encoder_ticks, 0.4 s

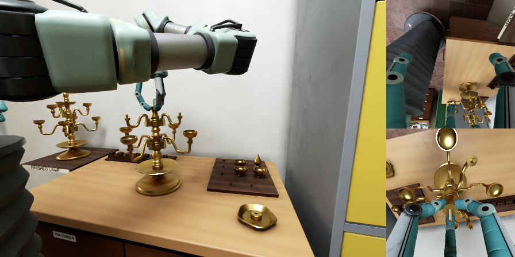R joints 108 75 -81 117 -130 143 152, 362 -400 1166, 0 0 -100, 96 29 0, 19, tips 0 -18 146, 15 8 145, -16 8 146. L joints 89 30 -64 106 -117 125 40, 429 73 1153, -14 -28 -95, 99 4 -15, 142, tips 0 82 147, 71 -41 147, -71 -41 147. Torso joints 430. Base. Camera -235 -348 1198, 94 -28 -18, -29 -96 -2
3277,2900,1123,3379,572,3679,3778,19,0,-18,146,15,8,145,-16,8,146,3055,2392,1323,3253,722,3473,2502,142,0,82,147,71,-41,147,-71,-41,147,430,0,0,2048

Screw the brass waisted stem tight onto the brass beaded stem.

3293,2900,1108,3377,579,3676,3675,24,0,-20,146,17,11,146,-18,10,147,3055,2392,1323,3253,722,3473,2502,142,0,82,147,71,-41,147,-71,-41,147,430,0,0,2048
